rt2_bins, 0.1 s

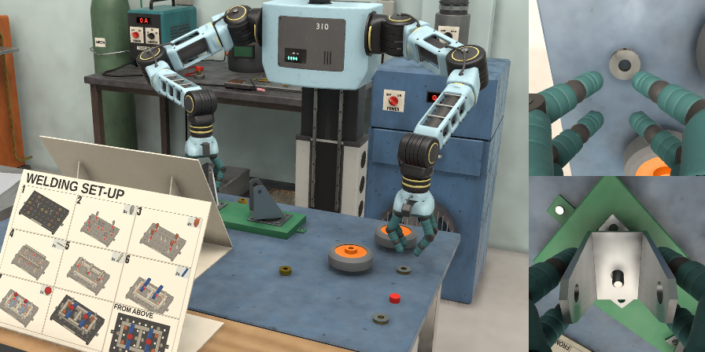R 407 -189 879, 1 1 -100, -71 71 0, 50, tips 19 -33 131, 19 34 131, -19 34 131, -19 -33 131. L 520 397 860, 0 0 -100, 0 -100 0, 20, tips 19 19 131, 19 -18 131, -19 -19 131, -19 18 131. Base. Camera 1912 662 1495, -86 -38 -33, -41 91 1

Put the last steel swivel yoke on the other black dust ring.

0 128 128 127 128 128 128 175 128 123 129 128 137 131 128 137 130 128 119 131 128 127 128 128 128 137 208 128 128 128 128 128 128 128 128 128 128 128 128 128 128 128
